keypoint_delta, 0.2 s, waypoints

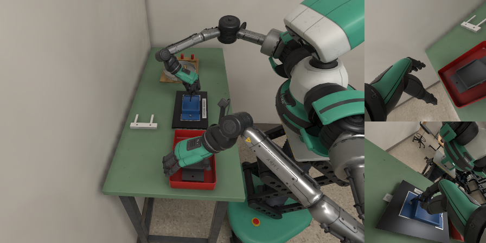R 34 613 812, 9 100 -2, 98 -10 -17, 0, tips 15 39 124, 24 53 126, 7 54 125, -10 43 56, -22 42 51. L 8 527 344, 0 100 -1, 100 0 -8, 96, tips 15 10 124, 21 -102 125, 4 -104 125, -12 -104 121, -28 -102 104. Base. Camera 695, -1 71 71, 100 2 0

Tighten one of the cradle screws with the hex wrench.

R496505499501501496500501496t502517494i498492497m499492496r500500499l500500501 L500500500t500501500i500499500m500501500r500500500l500498500 B500500500
